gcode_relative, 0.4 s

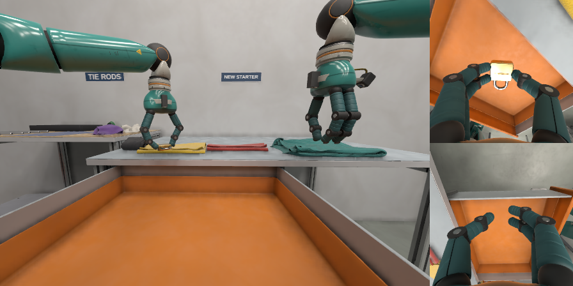R 504 -244 260, -1 1 -100, -100 -1 1, 24, tips 0 -21 146, 12 20 147, -12 20 146. L 609 155 227, 0 -1 -100, 57 -82 1, 34, tips 0 26 145, 12 -25 146, -12 -25 146. Base. Head 0 9. Camera 184 0 291, 99 0 -15, 0 -100 0

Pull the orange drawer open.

T1 G91 G1 X0.0 Y0.0 Z0.0 A0.0 B0.0 C0.0 S24.4
T2 G91 G1 X-4.3 Y3.0 Z-16.9 A0.0 B0.0 C12.9 S18.8
